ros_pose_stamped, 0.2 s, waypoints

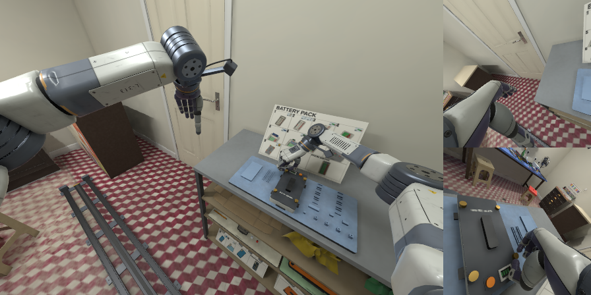R 573 -444 44, 1 0 -100, 14 99 0, 7, tips 18 31 106, 18 63 108, 6 43 74, -10 40 66, -21 39 59. L 589 -40 341, 0 0 -100, -100 0 0, 96, tips 15 12 123, 21 -106 124, 4 -106 125, -13 -107 122, -28 -104 102. Base. Camera 135 -20 558, 79 -18 -58, -23 -97 0
right_pose: {position: {x: 0.5725, y: -0.4442, z: 0.0436}, orientation: {x: 0.071, y: 0.997, z: 0.000, w: 0.005}}
right_gripper: {position: 0.0074}
right_thumb: {thumb_x: 0.0176, thumb_y: 0.0308, thumb_z: 0.1061}
right_index: {index_x: 0.0176, index_y: 0.0633, index_z: 0.1083}
right_middle: {middle_x: 0.0064, middle_y: 0.0431, middle_z: 0.0742}
right_ring: {ring_x: -0.0098, ring_y: 0.0401, ring_z: 0.0656}
right_little: {little_x: -0.0215, little_y: 0.0394, little_z: 0.0594}
left_pose: {position: {x: 0.5887, y: -0.0402, z: 0.3413}, orientation: {x: -0.707, y: 0.707, z: 0.000, w: 0.001}}
left_gripper: {position: 0.0960}
left_thumb: {thumb_x: 0.0150, thumb_y: 0.0120, thumb_z: 0.1231}
left_index: {index_x: 0.0211, index_y: -0.1057, index_z: 0.1242}
left_middle: {middle_x: 0.0040, middle_y: -0.1062, middle_z: 0.1253}
left_ring: {ring_x: -0.0126, ring_y: -0.1069, ring_z: 0.1215}
left_little: {little_x: -0.0282, little_y: -0.1044, little_z: 0.1022}
base: {forward: 0.0000, left: 0.0000, turn_left: 0.000}

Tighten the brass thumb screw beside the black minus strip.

right_pose: {position: {x: 0.5717, y: -0.4421, z: 0.0434}, orientation: {x: -0.170, y: 0.985, z: -0.003, w: 0.000}}
right_thumb: {thumb_x: 0.0172, thumb_y: 0.0304, thumb_z: 0.1062}
right_index: {index_x: 0.0173, index_y: 0.0631, index_z: 0.1082}
right_middle: {middle_x: 0.0063, middle_y: 0.0432, middle_z: 0.0745}
right_ring: {ring_x: -0.0098, ring_y: 0.0406, ring_z: 0.0651}
right_little: {little_x: -0.0213, little_y: 0.0393, little_z: 0.0592}
left_pose: {position: {x: 0.5889, y: -0.0396, z: 0.3412}, orientation: {x: -0.707, y: 0.707, z: 0.000, w: 0.000}}
